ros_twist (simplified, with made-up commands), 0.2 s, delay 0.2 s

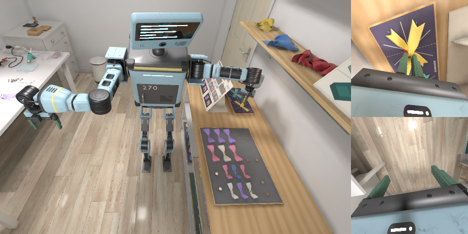R 376 -580 227, 0 0 -100, 0 100 0, 110. L -80 726 75, 0 -1 -100, -50 -87 1, 12. Base. Camera 1056 5 969, -72 10 -69, 6 100 8

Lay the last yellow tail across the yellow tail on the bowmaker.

right_twist: {linear: {x: 0.000, y: 0.000, z: 0.000}, angular: {x: 0.00, y: 0.00, z: 0.00}}
right_gripper: {position: 0.110}
left_twist: {linear: {x: 0.000, y: 0.000, z: -0.026}, angular: {x: 0.00, y: 0.00, z: 0.00}}
left_gripper: {position: 0.008}
cmd_vel: {linear: {x: 0.000, y: 0.000}, angular: {z: 0.00}}
